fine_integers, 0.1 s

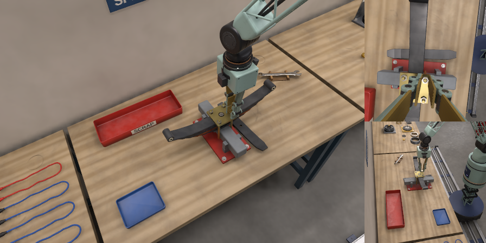R 721 126 182, 0 0 -100, -100 7 0, 18. Base. Camera 224 538 960, 57 -23 -79, -48 -87 -9
72097,12571,18165,21440,-22953,23,1820,0,0,0

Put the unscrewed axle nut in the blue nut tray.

72093,12570,18321,25053,-18950,25,0,10,-7,-2
